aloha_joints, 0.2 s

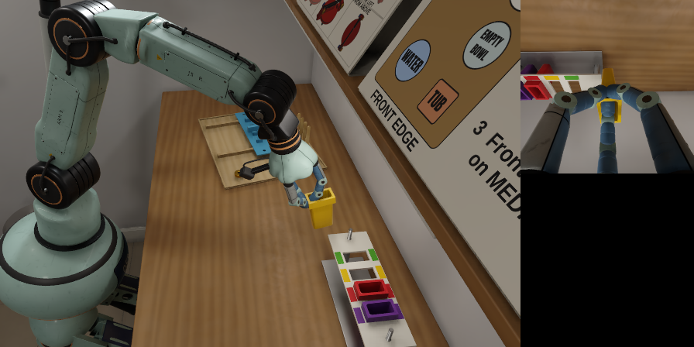R joints 26 8 91 16 56 -91, 493 -187 194, 31 1 -95, 48 86 17, 3, tips 0 -7 146, 7 3 146, -11 8 147. Torso joints 177. Base. Camera 319 -798 756, 10 78 -62, 99 -13 0
[0.450, 0.141, 1.580, 0.274, 0.980, -1.590, 0.02, 0.000, -0.007, 0.146, 0.007, 0.003, 0.146, -0.011, 0.008, 0.147, 0.177, 0.000, 0.000, 0.000]

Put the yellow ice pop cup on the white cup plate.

[0.564, 0.222, 1.466, 0.325, 1.025, -1.689, 0.00, 0.000, 0.001, 0.143, -0.004, -0.002, 0.139, 0.002, -0.001, 0.140, 0.177, 0.000, 0.000, 0.000]
